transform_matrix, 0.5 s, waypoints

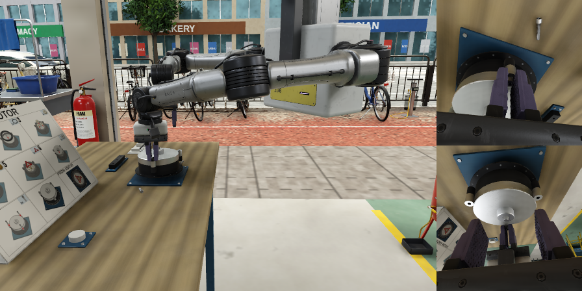R 446 -241 163, 18 34 -92, -88 47 0, 60. L 539 -118 95, 0 0 -100, 90 -44 0, 8. Base. Camera 887 799 399, -52 -81 -27, -84 54 -1
right matrix: -0.435 -0.882 0.181 0.446 -0.813 0.471 0.343 -0.241 -0.388 0.002 -0.922 0.163; gripper: 0.060
left matrix: 0.441 0.897 -0.003 0.539 0.897 -0.441 -0.001 -0.118 -0.002 -0.002 -1.000 0.095; gripper: 0.008
base: 0.000 0.000 0.000

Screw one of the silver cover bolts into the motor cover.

right matrix: -0.434 -0.882 0.182 0.447 -0.812 0.471 0.343 -0.240 -0.389 0.001 -0.921 0.163
left matrix: 0.877 0.481 0.002 0.541 0.481 -0.877 -0.002 -0.119 0.001 0.002 -1.000 0.096; gripper: 0.023
